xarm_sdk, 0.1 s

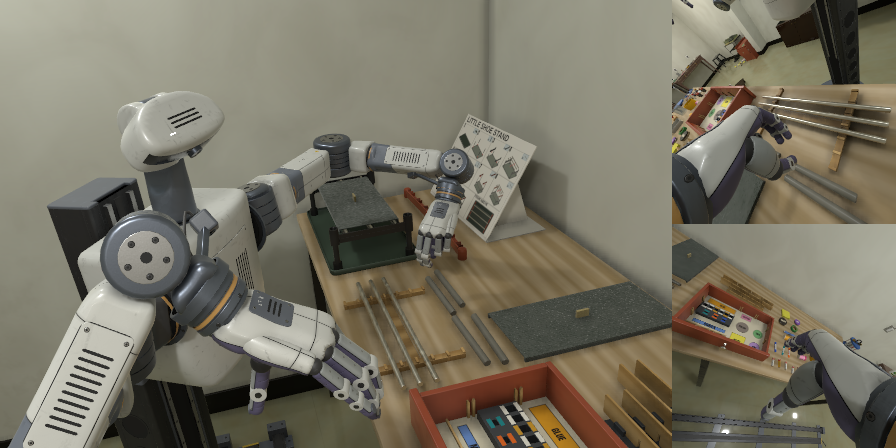R 411 -325 1184, 5 3 -100, 95 29 6, 96, tips 15 -12 123, 21 106 124, 4 106 125, -13 107 122, -28 104 102. L 398 420 928, -8 -1 -100, 23 97 -3, 26, tips 15 -26 124, 24 -67 125, 6 -67 125, -10 -40 66, -22 -39 60. Base. Camera 606 -710 1572, -32 85 -42, 95 31 -11
right.set_servo_cartesian([410.6, -324.5, 1184.0, 176.5, -0.8, 107.1])
right.set_gripper_position(850)
right.move_thumb(15.0, -12.0, 123.1)
right.move_index(21.1, 105.6, 124.2)
right.move_middle(4.0, 106.3, 125.3)
right.move_ring(-12.5, 106.7, 121.6)
right.move_little(-28.1, 104.4, 102.2)
left.set_servo_cartesian([397.5, 419.7, 928.3, -178.5, -4.4, 166.5])
left.set_gripper_position(230)
left.move_thumb(15.3, -26.3, 124.1)
left.move_index(23.9, -67.1, 125.3)
left.move_middle(6.3, -67.4, 124.9)
left.move_ring(-10.1, -40.2, 66.0)
left.move_little(-21.7, -38.9, 59.7)
base.move(0.0, 0.0, 0.0)

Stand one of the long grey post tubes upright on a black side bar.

right.set_servo_cartesian([410.9, -324.7, 1183.8, 176.5, -0.9, 107.1])
left.set_servo_cartesian([435.4, 371.2, 905.3, -177.8, -2.5, 151.4])
left.set_gripper_position(231)
left.move_thumb(15.3, -25.7, 124.3)
left.move_index(23.8, -67.5, 125.1)
left.move_ring(-10.2, -40.2, 65.5)
left.move_little(-21.4, -38.8, 59.7)
